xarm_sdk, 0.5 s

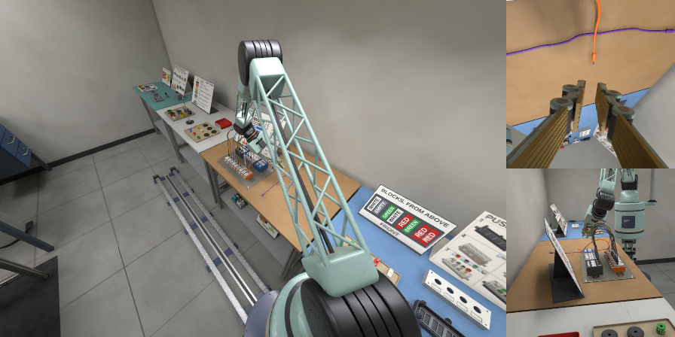R 721 -237 132, -55 -51 -66, 31 -86 40, 19. Base. Head -20 44. Camera 57 182 861, 67 -25 -70, -34 -94 0
arm.set_servo_cartesian([720.8, -237.0, 131.9, 148.5, 39.2, -1.3])
arm.set_gripper_position(90)
base.move(0.0, 0.0, 0.0)
head.move(-20.1, 44.1)

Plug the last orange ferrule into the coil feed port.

arm.set_servo_cartesian([709.0, -300.2, 84.3, 178.8, 50.6, 24.7])
base.move(-0.1, 0.0, 0.0)
